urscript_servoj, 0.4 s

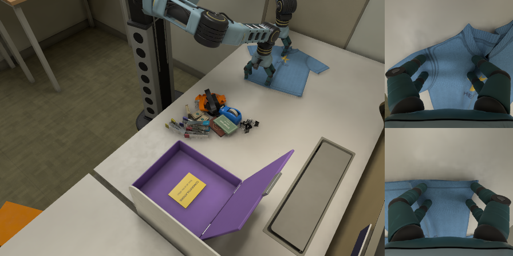R joints 82 15 -108 81 -95 69 70, 473 -29 765, 0 0 -100, -100 3 0, 78, tips 18 -47 130, 19 47 130, -19 43 131, -19 -43 131. L joints 95 42 -124 95 -89 59 49, 478 217 764, 0 -1 -100, 100 -3 0, 81, tips 19 49 130, 19 -49 130, -19 -50 129, -19 46 130. Torso joints 653. Base. Camera 660 -1019 1563, -30 57 -77, 89 46 0
servoj([1.4341, 0.2667, -1.8784, 1.4169, -1.6577, 1.2099, 1.2137]) # right
rq_move(78) # right
set_thumb([0.018, -0.047, 0.130]) # right
set_index([0.019, 0.047, 0.130]) # right
set_middle([-0.019, 0.043, 0.131]) # right
set_ring([-0.019, -0.043, 0.131]) # right
servoj([1.6526, 0.7368, -2.1659, 1.6517, -1.5474, 1.0217, 0.8615]) # left
rq_move(69) # left
set_thumb([0.019, 0.049, 0.130]) # left
set_index([0.019, -0.049, 0.130]) # left
set_middle([-0.019, -0.050, 0.129]) # left
set_ring([-0.019, 0.046, 0.130]) # left
set_torso([0.653])
set_base([0.000, 0.000, 0.0000])

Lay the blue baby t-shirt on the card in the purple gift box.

servoj([1.4305, 0.2662, -1.8800, 1.4177, -1.6588, 1.2079, 1.2160]) # right
rq_move(87) # right
set_thumb([0.018, -0.046, 0.131]) # right
set_index([0.019, 0.047, 0.131]) # right
set_middle([-0.019, 0.047, 0.131]) # right
set_ring([-0.019, -0.046, 0.131]) # right
servoj([1.6479, 0.7385, -2.1686, 1.6534, -1.5526, 1.0160, 0.8638]) # left
rq_move(83) # left
set_thumb([0.019, 0.047, 0.131]) # left
set_index([0.019, -0.047, 0.132]) # left
set_middle([-0.019, -0.047, 0.131]) # left
set_ring([-0.019, 0.046, 0.132]) # left
set_base([0.000, 0.000, -0.0002])
